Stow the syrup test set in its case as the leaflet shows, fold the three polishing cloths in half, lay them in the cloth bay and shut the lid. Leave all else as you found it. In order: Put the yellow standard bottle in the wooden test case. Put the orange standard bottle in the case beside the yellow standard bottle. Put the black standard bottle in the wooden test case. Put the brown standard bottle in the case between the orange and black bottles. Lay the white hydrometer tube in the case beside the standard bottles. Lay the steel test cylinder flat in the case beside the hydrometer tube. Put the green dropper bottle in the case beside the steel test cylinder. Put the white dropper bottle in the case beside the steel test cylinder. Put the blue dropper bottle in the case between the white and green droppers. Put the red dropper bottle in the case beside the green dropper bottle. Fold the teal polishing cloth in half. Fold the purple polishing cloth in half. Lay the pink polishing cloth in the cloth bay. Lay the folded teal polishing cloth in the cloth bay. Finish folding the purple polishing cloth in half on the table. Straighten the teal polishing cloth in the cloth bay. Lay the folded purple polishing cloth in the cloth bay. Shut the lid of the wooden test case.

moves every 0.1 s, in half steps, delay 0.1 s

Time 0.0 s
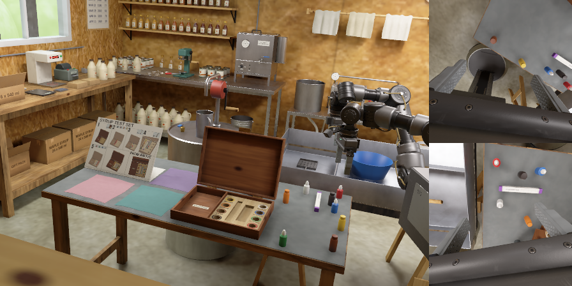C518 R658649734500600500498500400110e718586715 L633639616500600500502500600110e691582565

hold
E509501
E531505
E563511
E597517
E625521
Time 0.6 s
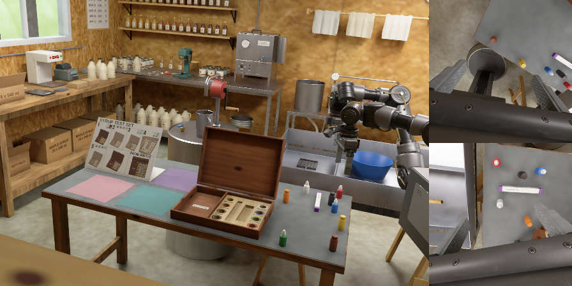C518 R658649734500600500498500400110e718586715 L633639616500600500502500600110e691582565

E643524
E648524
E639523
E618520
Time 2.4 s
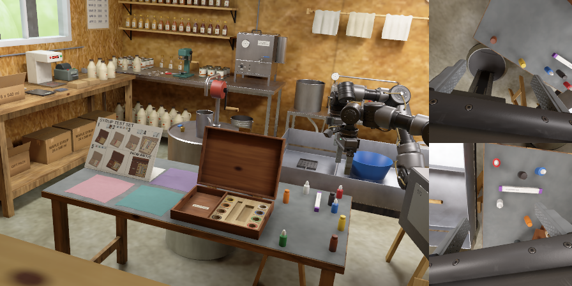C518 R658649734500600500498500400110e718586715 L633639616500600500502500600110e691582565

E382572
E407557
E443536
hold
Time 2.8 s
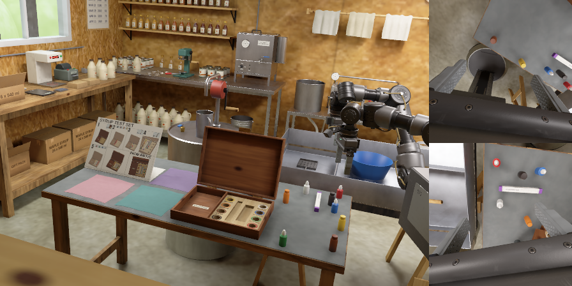C518 R658649734500600500498500400110e718586715 L633639616500600500502500600110e691582565

hold
hold
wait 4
L500498500
L500494500
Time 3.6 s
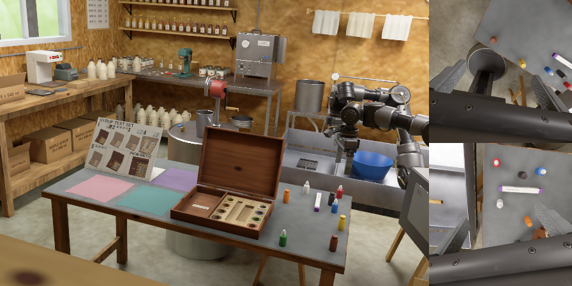C518 R658649734500600500498500400110e718586715 L633639616500600500502500600110e691582565

Re503496507 L500492500e500490500
L500488500e499484498
Re505492517 L502484499e499480498
Re505492517 L502482499e500482500
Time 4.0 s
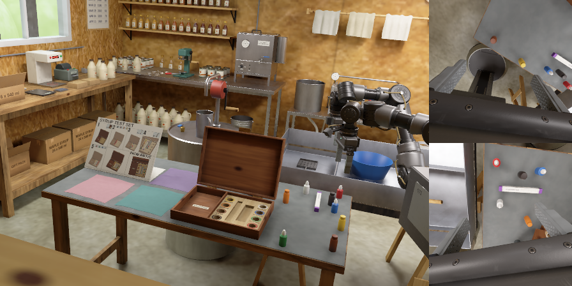C518 R658649734500600500498500400110e718585716 L633637616500600500502500600110e691581565

Re505490517 L500478500e500478500
R500502500e506488519 L499474498e500474500
Re507488521 L499472498e500472500
Re506486524 L500468500e500468500
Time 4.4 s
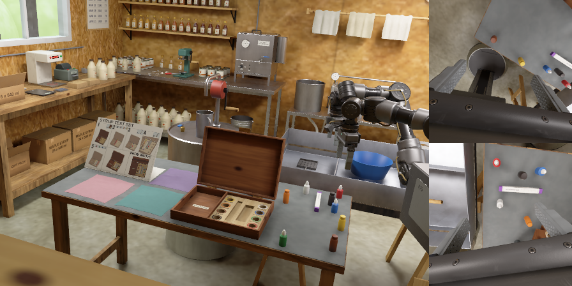C518 R658649734500600500498500400110e719583719 L633633616500600500502500600110e691577565

Re506484524 L500466500e500466500
Re504484524 L500464500e500462500
Re504484524 L502462499e500462500
Re503482527 L499458498e500458500
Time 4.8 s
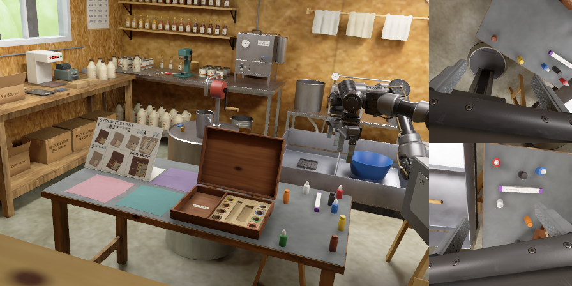C518 R658650734500600500498500400110e720580724 L633626616500600500502500600110e691570565

Re502482525 L500456500e500456500
Re500480526 L500454500e500454500
Re500480526 L502454499e500454500
Re499480524 L500454500e500454500
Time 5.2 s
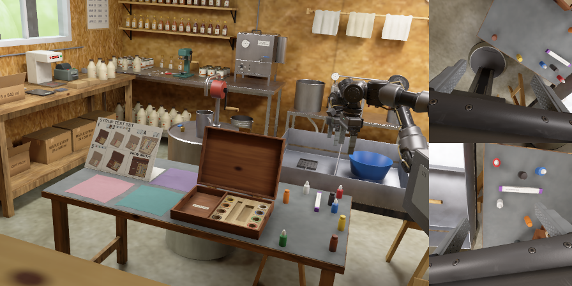C518 R658649734500600500498500400110e721576729 L633617616500600500502500600110e691561565

Re499480522 L500452500e500454500
Re497482523 L499450498e501456502
Re496482521 L501448497e501454502
Re496480521 L502450499e501454502
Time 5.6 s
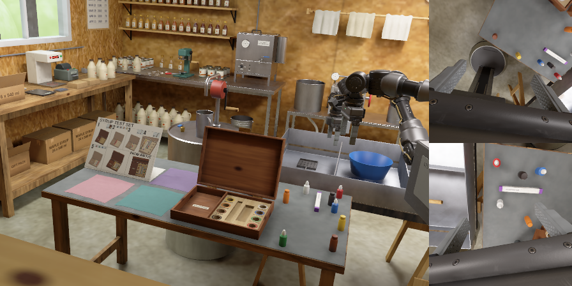C518 R658650734500600500498500400110e720572734 L633608616500600500502500600110e691552565

Re495480519 L500450500e500452500
Re495480519 L500452500e500454500
Re494480518 L499454498e500454500
Re494480518 L502454499e500454500
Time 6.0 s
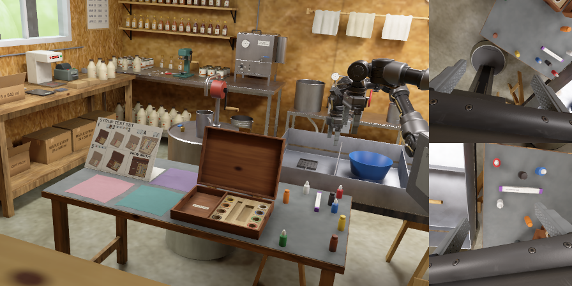C518 R658650734500600500498500400110e719568738 L633598616500600500502500600110e691543565

Re494480516 L502454499e500454500
Re492480517 L500454500e500454500
Re492480517 L500456500e500454500
Re491480515 L499456498e500454500
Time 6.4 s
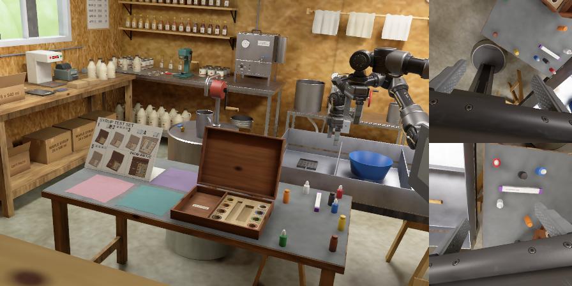C518 R658650734500600500498500400110e718564741 L633588616500600500502500600110e691534565

Re491480515 L499456498e500454500
Re490480513 L500458500e499454498
Re490480513 L502462499e499454498
Re490480513 L501464497e499456498
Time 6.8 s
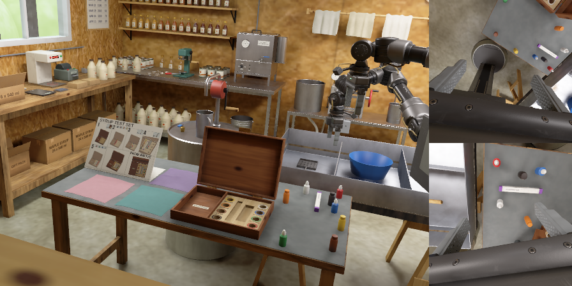C518 R658650734500600500498500400110e716560744 L633580616500600500502500600110e691525565

Re491482510 L499464498e499460498
Re492486508 L500468500e500466500
Re494486507 L500470500e500472500
R499498498e495488504 L500474500e500476500
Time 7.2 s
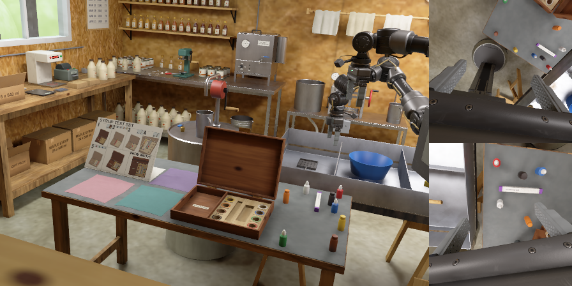C518 R658650734500600500498500400110e714557746 L633573616500600500502500600110e691516565

Re495490504 L499476498e500478500
R502496499e495492504 L502480499e500480500
Re497492503 L502482499e500484500
L500488500e500488500
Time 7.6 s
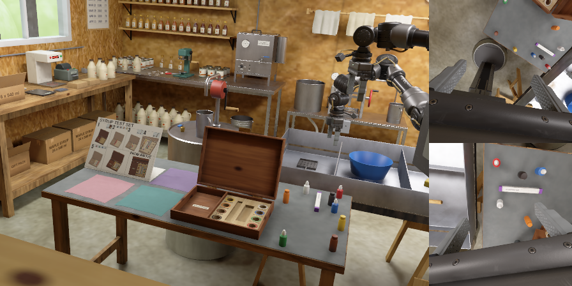C518 R658649734500600500498500400110e713555747 L633568616500600500502500600110e691512565

L499490498e500492500
L499494498e500494500
hold
hold
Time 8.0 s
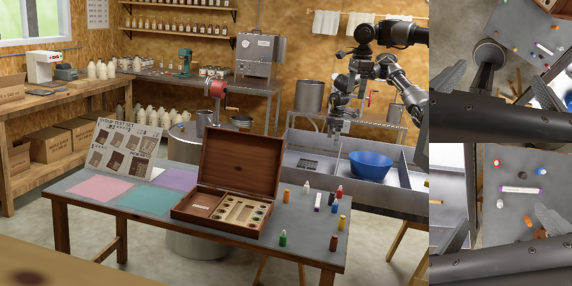C518 R658649734500600500498500400110e712554747 L633566616500600500502500600110e691510565

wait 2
R500500500500498500500
R502502499500494500500
R504506500498490501500
R507508501497486503500
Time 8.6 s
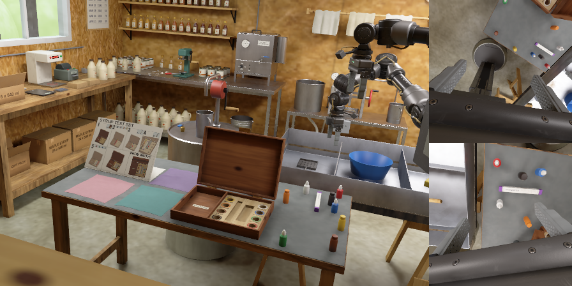C518 R658650734500600500500500400110e712554747 L633566616500600500502500600110e691510565

R507510501497480503500
R509514501497474503500
R511518500497470503500
R512520497495466504500
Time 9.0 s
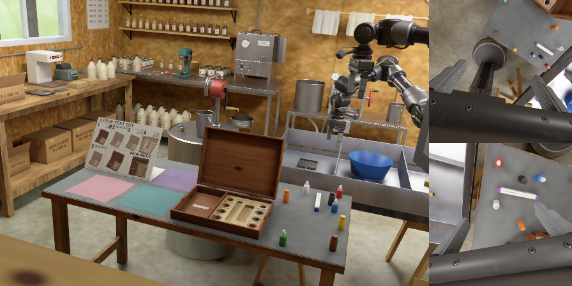C518 R660652734498600497515498401110e715556749 L633566616500600500502500600110e691510565

R511524495494460507500
R512528493494456507500
R511532491495450509500
R509534485496446510500e524544516
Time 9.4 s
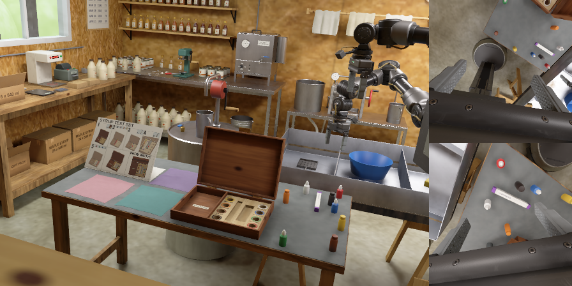C518 R662657733495600493543495410110e719562752 L633566616500600500502500600110e691510565

R508536479494442511500e521550515
R508538473495438513500e518550512
R505540470494434516500e518554512
R501542462494430518500e514556512
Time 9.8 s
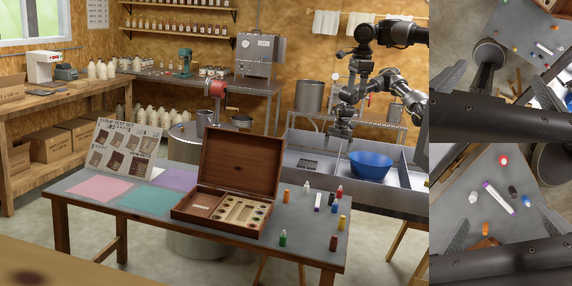C518 R663664730492599487571497430110e724571754 L633566616500600500502500600110e691510565

R496542456495428519500e506558508
R495544448496424521500e503560507
R490544441496420526500e500566504
R489540437497418528500
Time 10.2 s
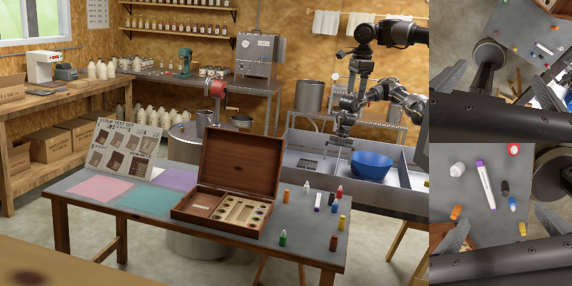C518 R663674720487596477598508480110e725583756 L633566616500600500502500600110e691510565

R484536433499418529500
R484534426500416530500
R480530422501414534500e474560496
R479526420500412537500
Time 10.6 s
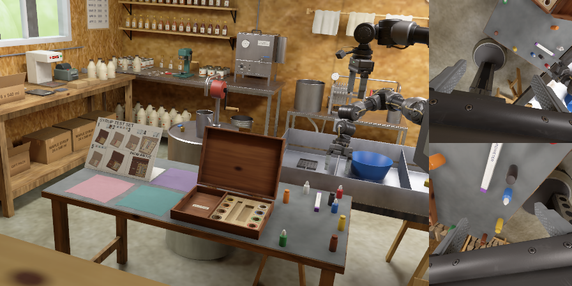C518 R660681706484593467589528535110e723596756 L633566616500600500502500600110e691510565

R478520418501414539500
R480518417503416538500e465550489
R479514415504416540500e458542488
R479510415505416542500e454540485
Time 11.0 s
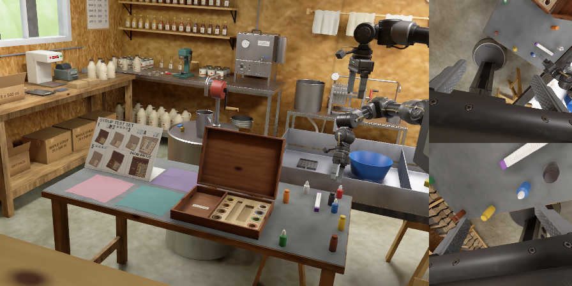C518 R656686690482589458545545577110e717607754 L633566616500600500502500600110e691510565

R482508416505418543500e454536483
R482504423505422543500e455530482
R486500426505426542500e453524481
R487498429506428541500e453520481
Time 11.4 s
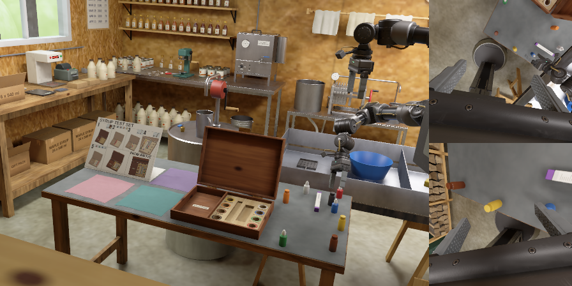C518 R652687676482586452491547588110e707614751 L633566616500600500502500600110e691510565

R489496433508432538500e453518481
R489496439508436538500e456516479
R494496444506440534500e460512482
R494494450505446533500e462508482
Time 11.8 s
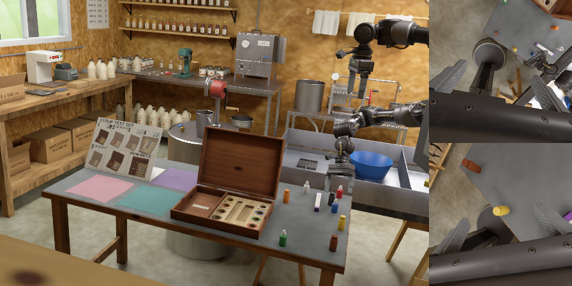C518 R650686661483583447435531570110e698618747 L633566616500600500502500600110e691510565

R496494454506450530500e462504483
R496494460505456528500e467502484
R499494466506462524500e470500487
R499496472504468520500e477502488
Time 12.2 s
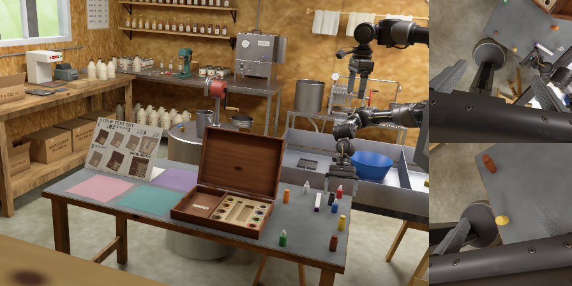C518 R649686652484582445411513544110e690619743 L633566616500600500502500600110e691510565

R499496477503474516500e481500491
R499498483504480514500
R500498489502486510500
R499498494501492506500
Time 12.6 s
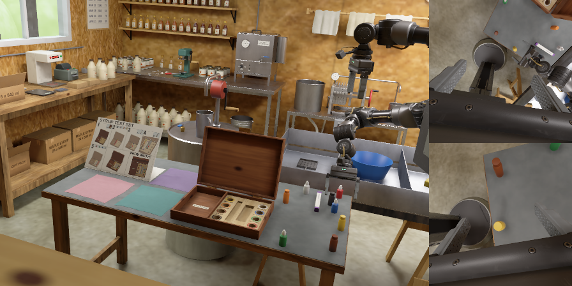C518 R649685648485582445404501529110e686619741 L633566616500600500502500600110e691510565

R499498498501496502500
hold
R500500500
hold
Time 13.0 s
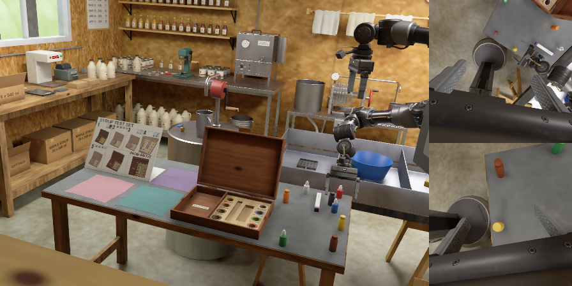C518 R649685648485582445403500526110e685620741 L633566616500600500502500600110e691510565

hold
R502504499500500500497
R504508500500500500487
R507518501
R510526502500500500476
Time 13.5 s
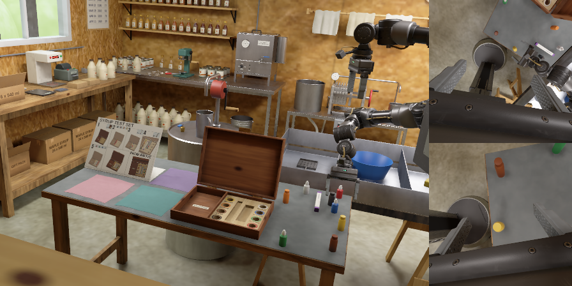C518 R649686648485582445403500526099e686620741 L633566616500600500502500600110e691510565

R514538503
R516544502500500500483
R519548503
R519550503500500500487
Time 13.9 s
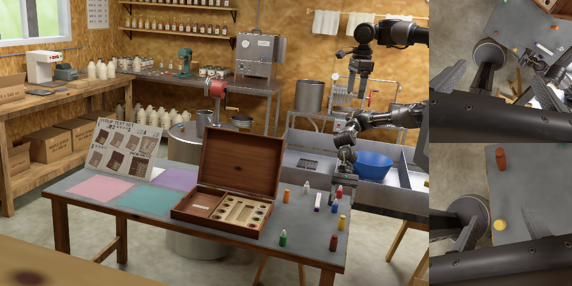C518 R652693648485582445403500526066e688624741 L633566616500600500502500600110e691510565

R516550502
R513548501500500500495
R512544502
R507542501
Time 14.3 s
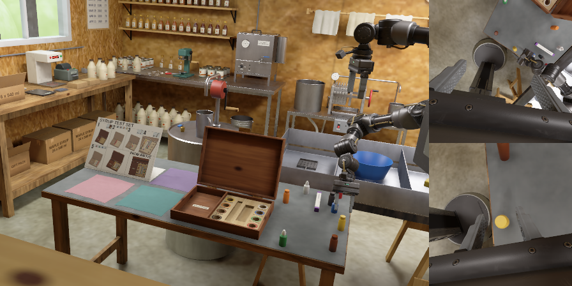C518 R655703648485582445403500526051e692628740 L633566616500600500502500600110e691510565

R504540500
R502538499
R502536499
R500534500e499512494
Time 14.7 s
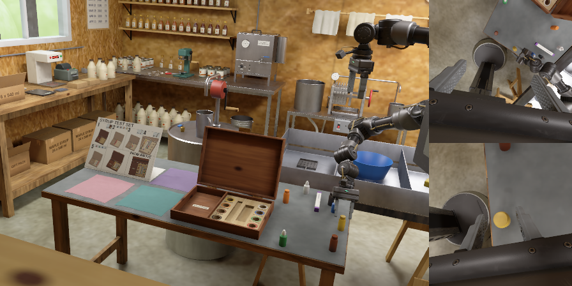C518 R655711649485582445403500526051e693633739 L633566616500600500502500600110e691510565

R500528500
R500522500
R500516500
R500510500
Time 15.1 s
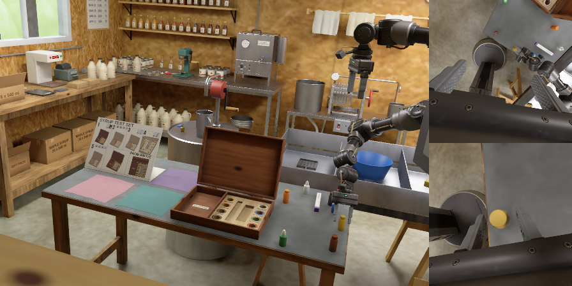C518 R656717649485582445403500526051e693635738 L633566616500600500502500600110e691510565

R499504498
hold
hold
hold
R500500500500500500497
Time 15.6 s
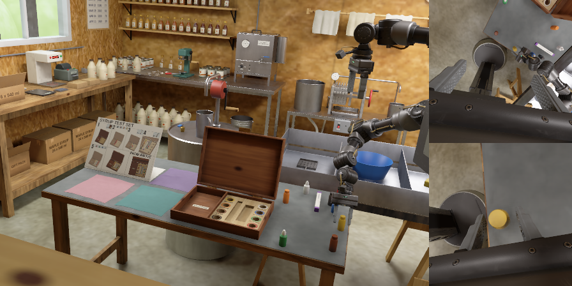C518 R655718649485582445403500526051e693636737 L633566616500600500502500600110e691510565

hold
R500500500500500500497
hold
R500498500500500500497
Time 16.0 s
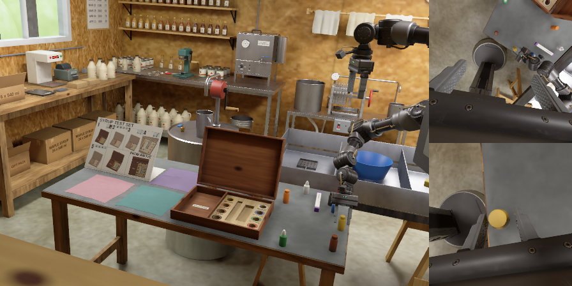C518 R655718649485582445403500526045e693636737 L633566616500600500502500600110e691510565

hold
R500500500500500500497
R500500500
R500500500500500500497
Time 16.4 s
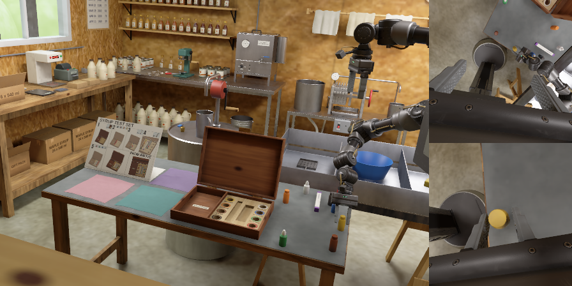C518 R655718649485582445403500526039e693636737 L633566616500600500502500600110e691510565

hold
R500500500500500500497
hold
R500500500500500500497
